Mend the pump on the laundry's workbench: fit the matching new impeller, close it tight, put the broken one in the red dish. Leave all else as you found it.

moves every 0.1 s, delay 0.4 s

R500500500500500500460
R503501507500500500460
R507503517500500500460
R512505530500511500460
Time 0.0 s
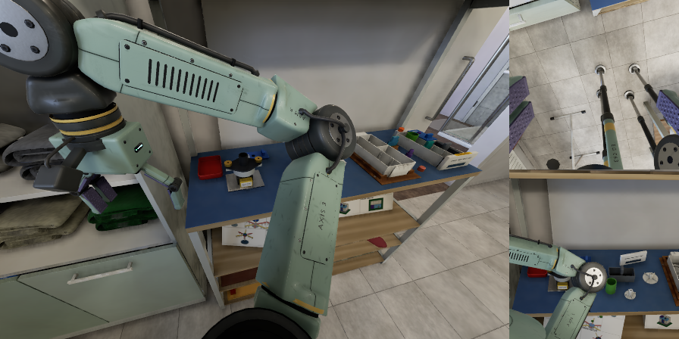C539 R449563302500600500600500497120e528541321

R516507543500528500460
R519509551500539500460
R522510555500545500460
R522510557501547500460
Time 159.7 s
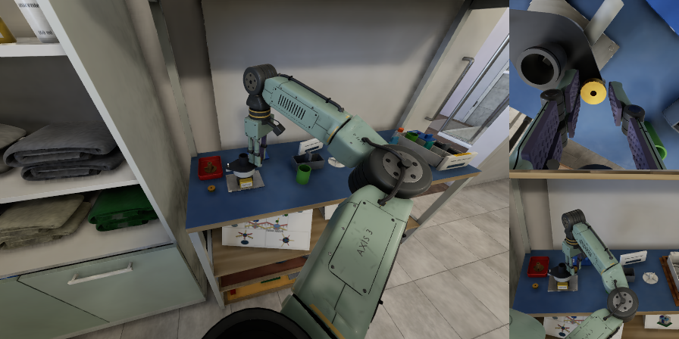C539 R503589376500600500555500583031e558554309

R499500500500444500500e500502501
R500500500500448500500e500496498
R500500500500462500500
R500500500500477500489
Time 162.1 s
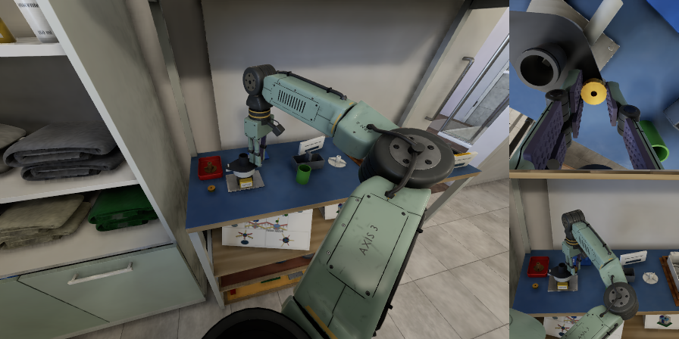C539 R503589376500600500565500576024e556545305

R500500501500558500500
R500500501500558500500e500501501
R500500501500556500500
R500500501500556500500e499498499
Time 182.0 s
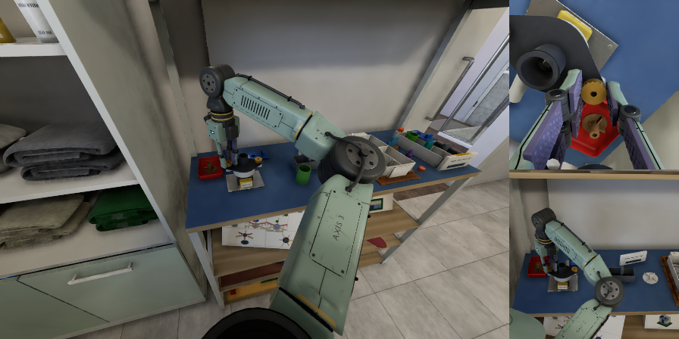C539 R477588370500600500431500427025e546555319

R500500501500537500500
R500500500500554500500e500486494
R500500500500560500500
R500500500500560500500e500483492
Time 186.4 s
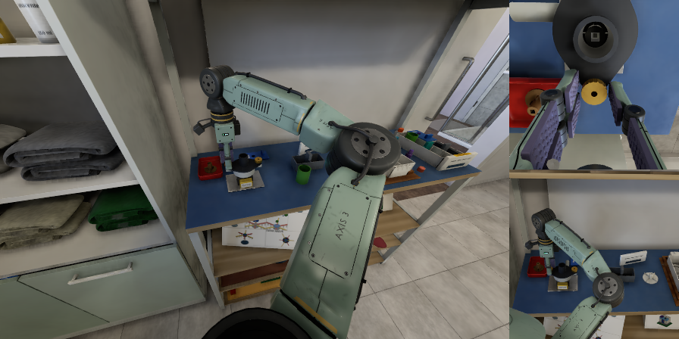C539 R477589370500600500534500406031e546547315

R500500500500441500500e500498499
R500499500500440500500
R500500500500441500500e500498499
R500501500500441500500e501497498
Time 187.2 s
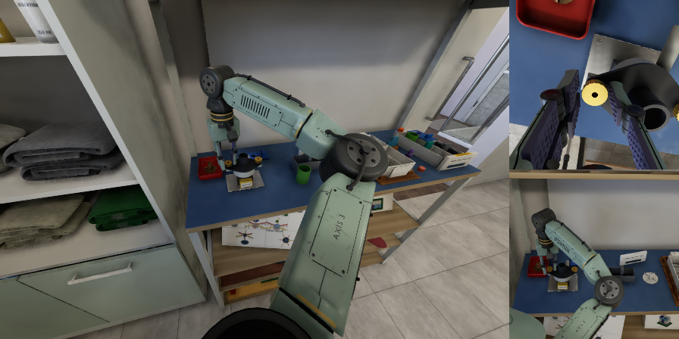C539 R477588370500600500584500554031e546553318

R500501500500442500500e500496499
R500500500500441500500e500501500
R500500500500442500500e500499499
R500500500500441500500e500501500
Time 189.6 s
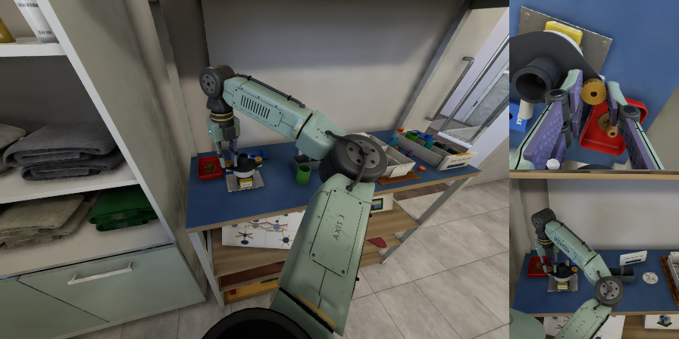C539 R477588370500600500415500448024e546554318

R500500500500558500500
R500500500500560500500e500497498
R500500500500559500500
R500500500500559500500e500501500
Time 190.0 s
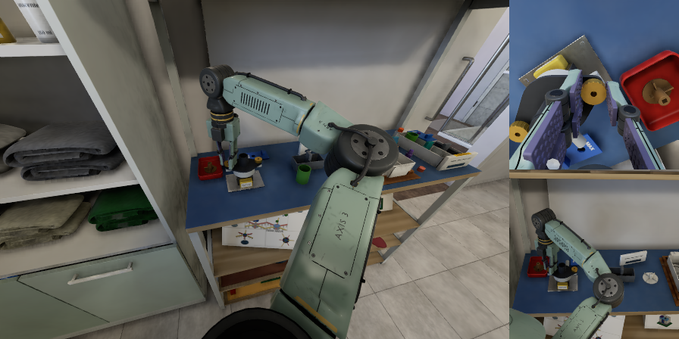C539 R477588370500600500410500543024e546548316

R500500500500559500500
R500500500500557500500e500502501
R500500500500558500500
R500500500500559500500e500502501
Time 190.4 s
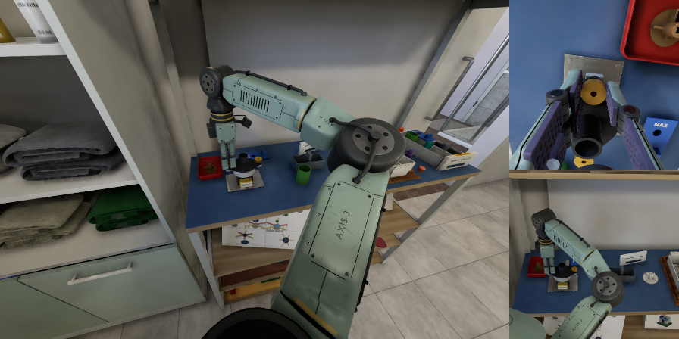C539 R477588371500600500478500598024e545544314

R500500500500558500500
R500500500500558500500e500501501
R500500500500558500500
R500500500500559500500e500501501
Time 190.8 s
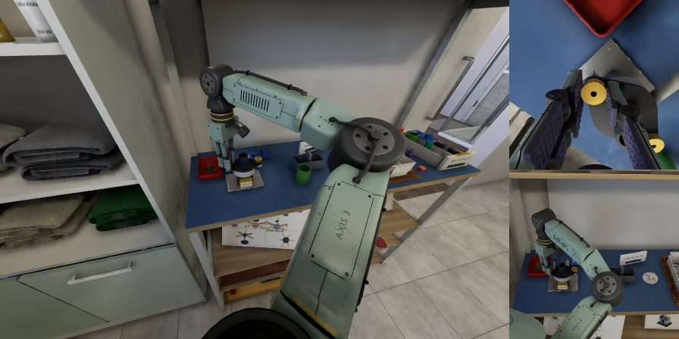C539 R477588371500600500562500578024e545544314

R500500500500560500500
R500500500500559500500e500502501
R500500500500557500500
R500500500500559500500e500502501
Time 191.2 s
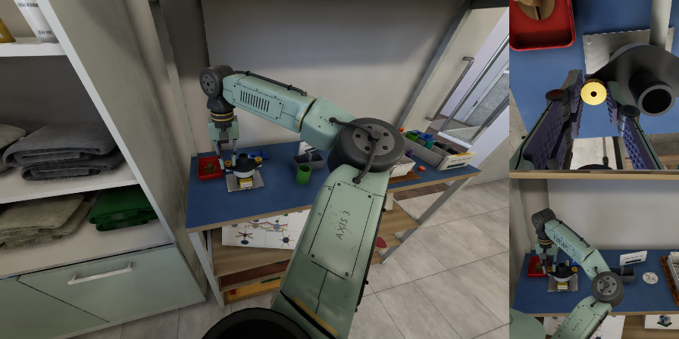C539 R477588370500600500600500502024e545544314

R500500500500558500500
R500500500500559500500
R500500500500559500500e500499500
R500500501500551500500
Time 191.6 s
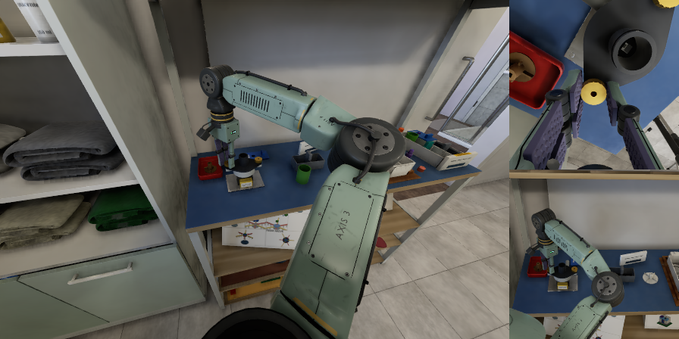C539 R477588370500600500572500431024e545544314

R500500501500536500500
R500500500500521500500
R500500500500509500500
hold
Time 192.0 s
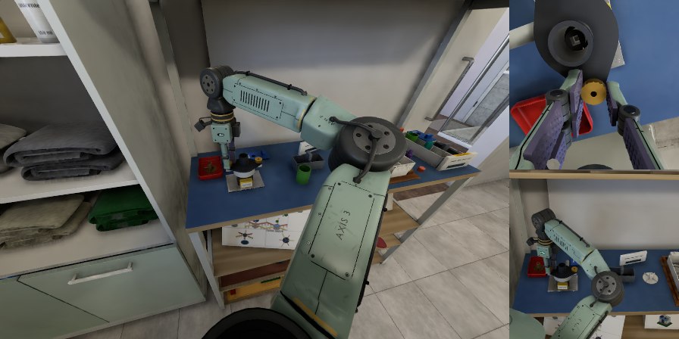C539 R477589370500600500481500402024e545544314

hold
R500500501500500500510
R500500501500500500506
R500500500
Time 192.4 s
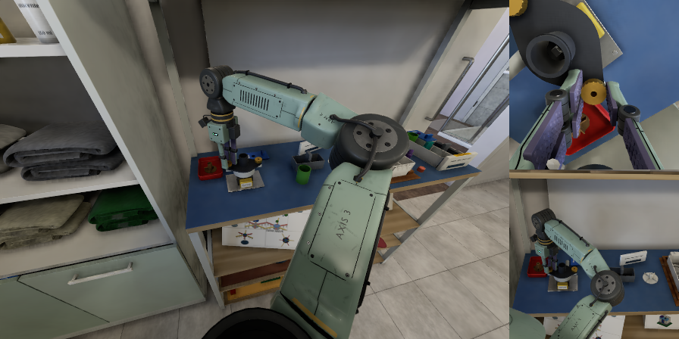C539 R477589370500600500455500410024e545542313

hold
R500500500500495500500
R500500500500475500500
R500500500500453500500e501513506
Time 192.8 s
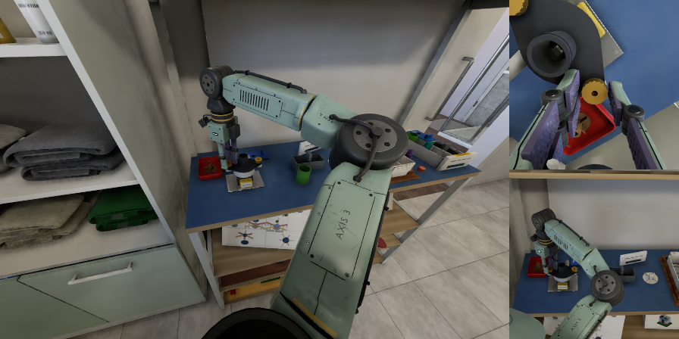C539 R477589371500600500455500411030e545542313

R499500500500443500500
R499500500500442500500e501515507
R500500500500441500500
R500500500500440500500e500515507
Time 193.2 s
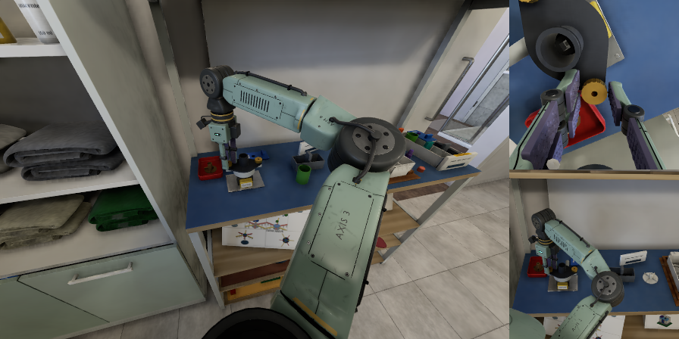C539 R477589371500600500480500402030e545544314

R500501500500442500500
R500500500500441499500e499504502
R500500500500441499500e499497499
R500500499500442500500e500502501
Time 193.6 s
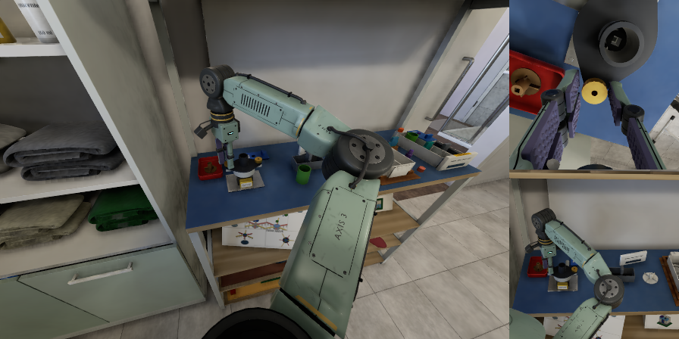C539 R477588371500600500555500416030e546551317

R500500500500441500500e501499499
R500500500500441500500e500499500
R500500500500441500500e500500500
R500500500500442500500e500498499
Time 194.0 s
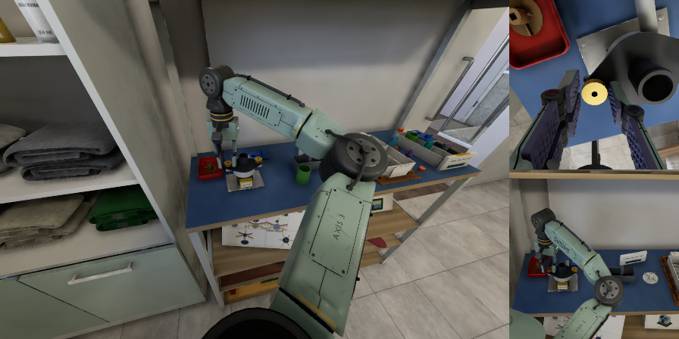C539 R477588371500600500600500501030e546553318

R500500500500441500500e499504502
R500500500500442500500e500498499
R500500500500442500500e500497499
R500499500500441500500e500500500
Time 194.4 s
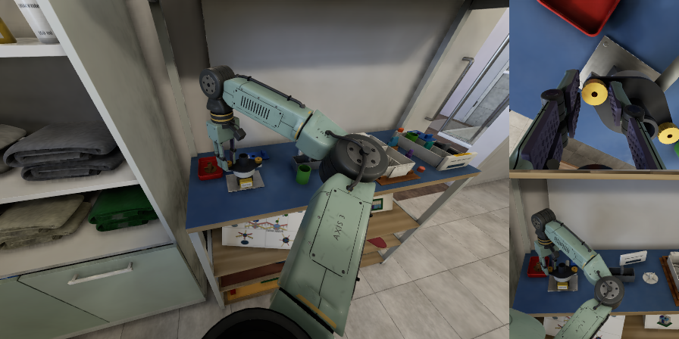C539 R477589370500600500561500579030e546554318

R500500500500442500500e500499500
R500501500500441500500e500502501
R500500500500441500500e500499499
R500500500500440500500e500499499
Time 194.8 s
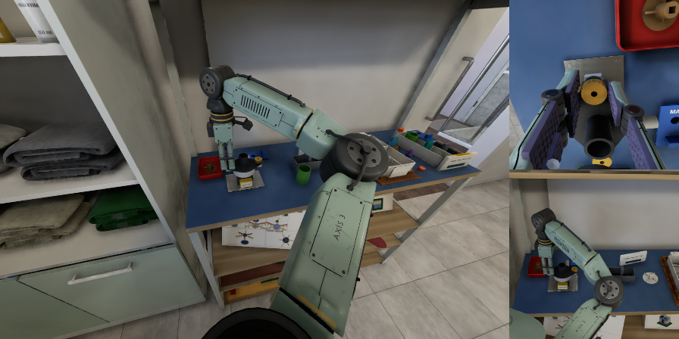C539 R477588370500600500478500598030e546553318

R500500500500441500500e500503501
R500500500500440500500e500499500
R500500500500441500500e500500500
R500500500500444500500
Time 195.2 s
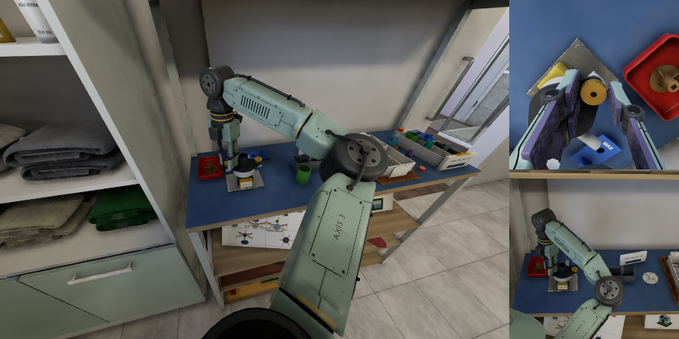C539 R477588370500600500410500544030e546553318

R500500500500457500500e500508503
R500500500500471500489
R500500500500486500500
R500500500500496500500
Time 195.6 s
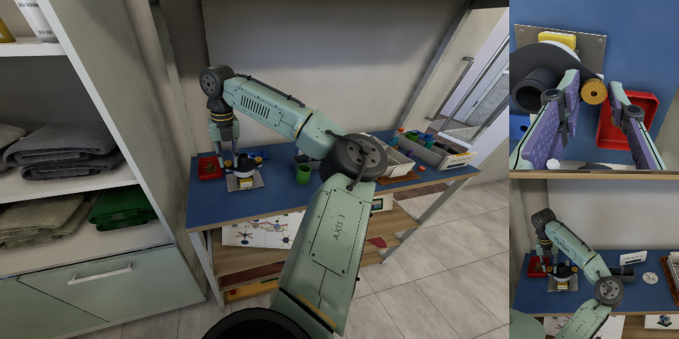C539 R477588371500600500410500457030e546553318

hold
hold
R500500500500500500494
R500500500500504500500
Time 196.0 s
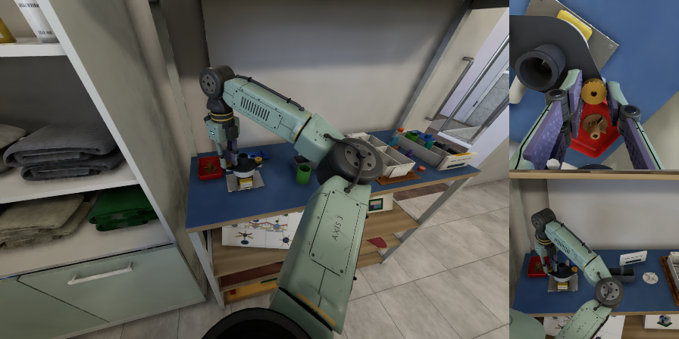C539 R477589371500600500431500428025e545557320

R500500500500525500500
R500500500500547500500e501489495
R500500500500557500500
R500500500500558500500e501485493
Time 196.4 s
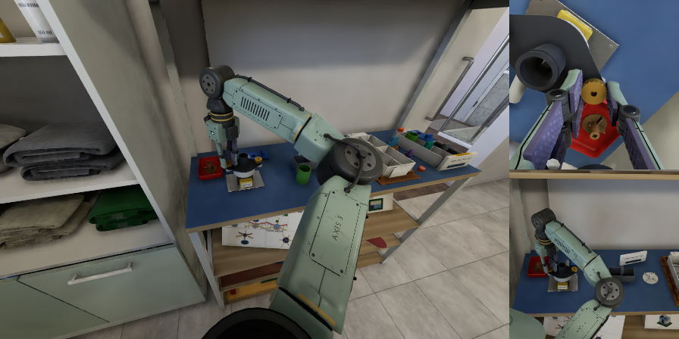C539 R477588370500600500432500427024e545557320

R500500500500558500500
R500500500500559500500e500484493
R500500500500559500500e499482492
R500500500500558500500
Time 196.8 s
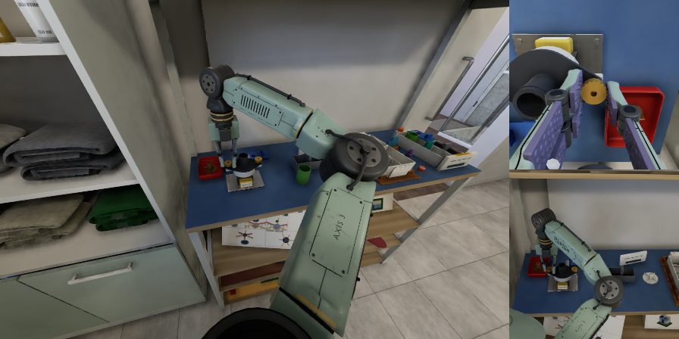C539 R477588371500600500402500478024e546553318

R500500500500559500500e500497498
R500500500500559500500
R500500500500559500500e501501500
R500500500500559500500
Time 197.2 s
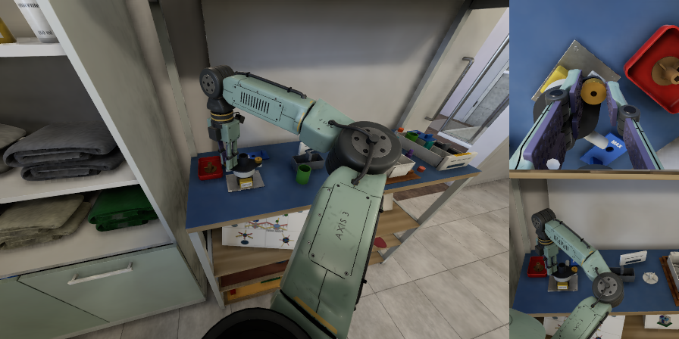C539 R477589371500600500428500570024e546546315

R500500500500558500500e500502501
R500500500500559500500
R500500500500559500500e500502501
R500500500500558500500
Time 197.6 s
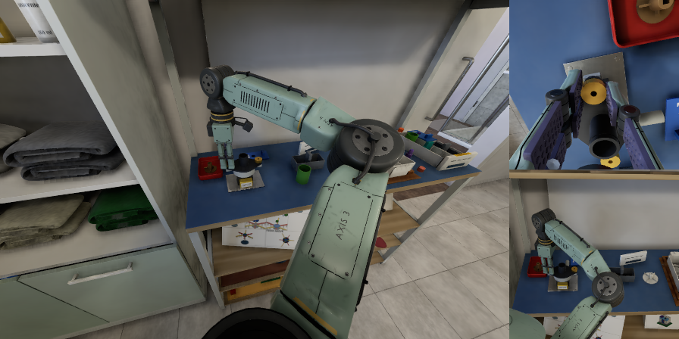C539 R477589371500600500509500600024e546545314

R500500500500558500500e500500500
R500500500500557500500
R500500500500557500500e500502501
R500500500500558500500
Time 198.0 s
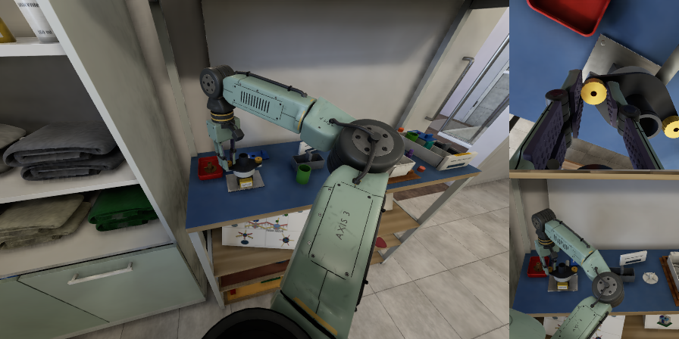C539 R477589371500600500577500564024e546545314

R500500500500558500500e500502501
R500500500500558500500
R500500501500558500500e499498500
R500500501500560500500e500501501
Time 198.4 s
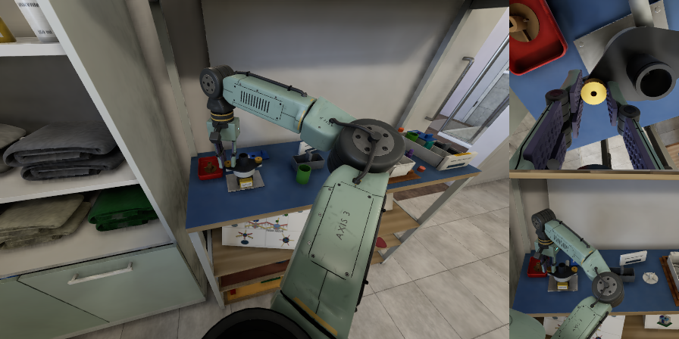C539 R477589370500600500598500481024e546545314

R500500501500558500500
R500500500500555500500
R500500500500544500500e497486493
R500500500500528500500
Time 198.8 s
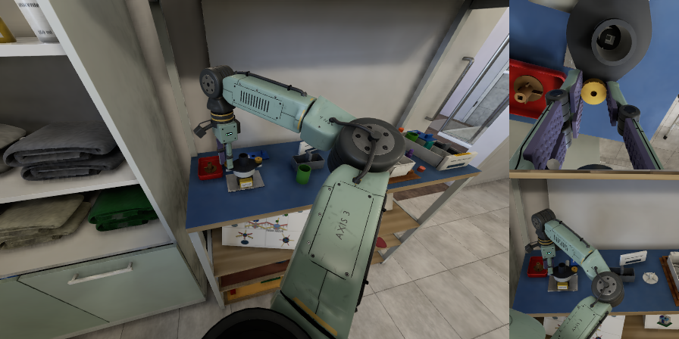C539 R477589371500600500536500407024e545544314

R500500500500515500500
R500500500500505500500
hold
hold
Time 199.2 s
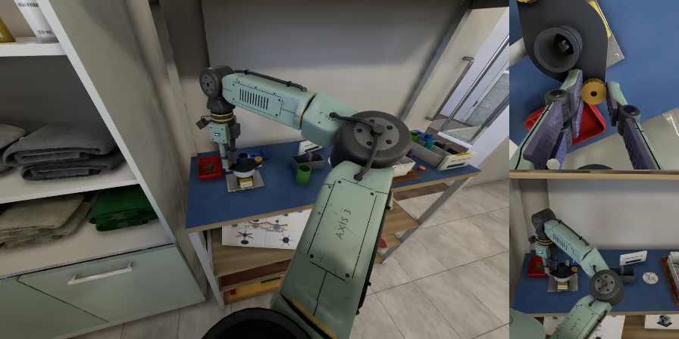C539 R477588370500600500465500406024e545541312

R500500500500500500510
R500500500500500500506
hold
hold
R500500500500487500500
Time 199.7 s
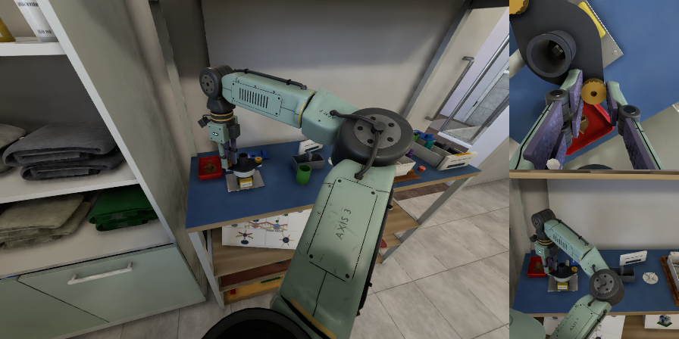C539 R477588370500600500457500410024e544539312

R500500500500465500500e502510505
R500500500500450500500
R500500500500446500500e502516508
R499501500500446500500
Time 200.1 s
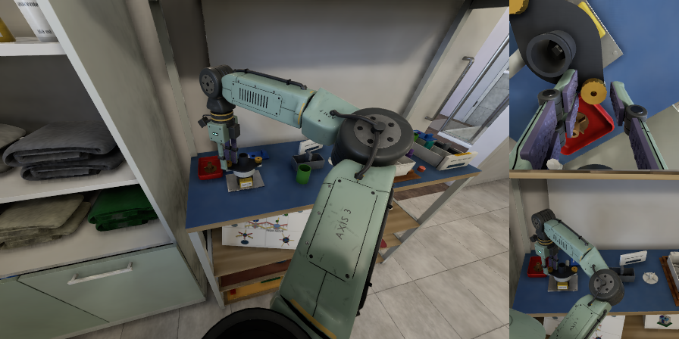C539 R477588370500600500457500410034e544539312

R500501500500446500500e501514507
R500500500500445500500
R499499500500446500500
R500501500500446499500e498512506
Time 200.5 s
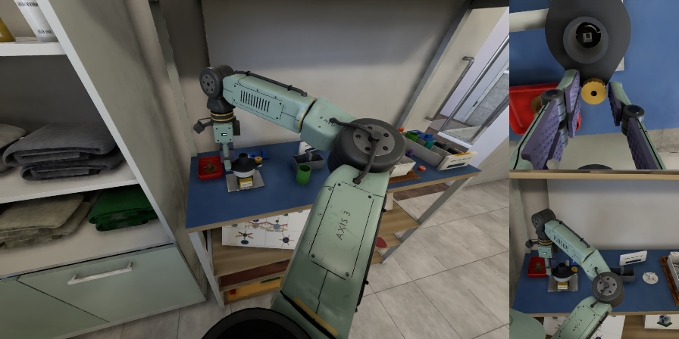C539 R477588370500600500522500402030e546545314

R500501500500446499500e499503502
R500500500500446500500e500497499
R500499500500446500500
R500500500500446500500e500503501
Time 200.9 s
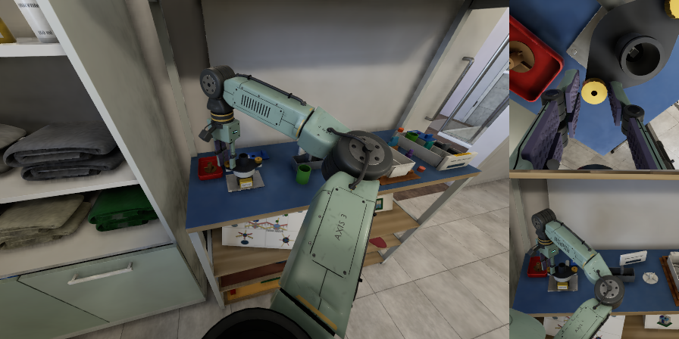C539 R477589370499600500586501450030e546552318

R500501500500446500500e500495498
R500500500500446500500
R500499500500446500500e500499500
R500500500500446500500e500497499
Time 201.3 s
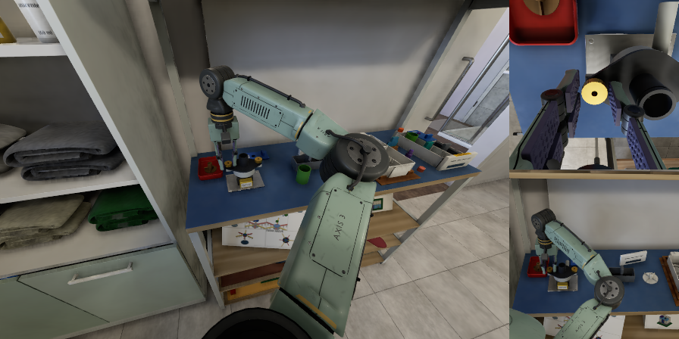C539 R477589371500600500595500531030e546554319

R500500500500445500500e500501500
R500500500500445500500e500497499
R500500500500445500500e500499500
R500500500500445500500e500505502
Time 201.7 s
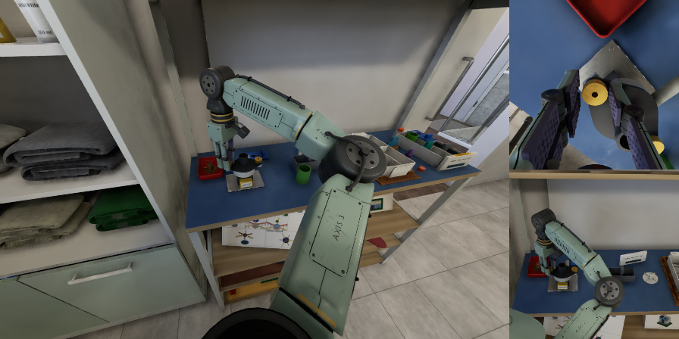C539 R477589370500600500542500591030e546554318

R500501500500445500500e500499499
R500500500500445500500e500499499
R500499500500446500500e500500500
R500500500500454500500e501496498
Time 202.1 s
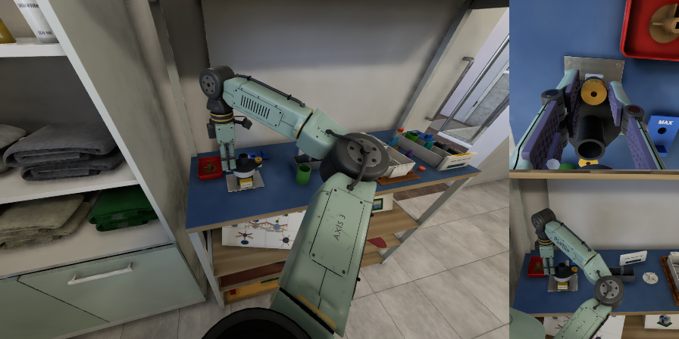C539 R477589370500600500462500592030e546553318

R501500500500467500500
R501500500500480500500
R500500500500492500500
hold
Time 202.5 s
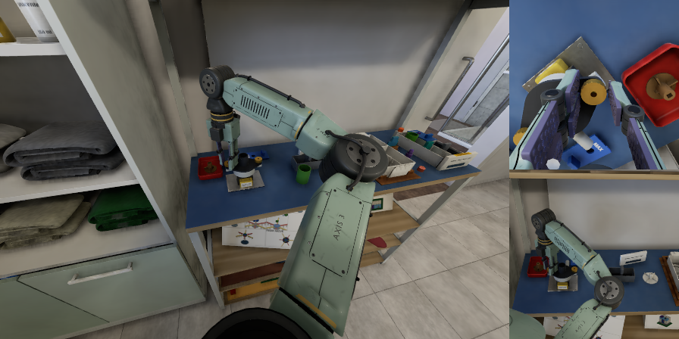C539 R477589371500600500410500543030e546553318

hold
R500500500500500500489
Re501497498
hold
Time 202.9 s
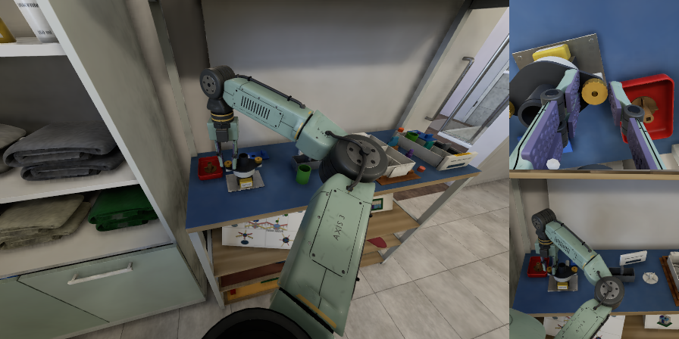C539 R477589370500600500400500500030e546554318

hold
hold
R500500500500500500494
R500500500500513500500
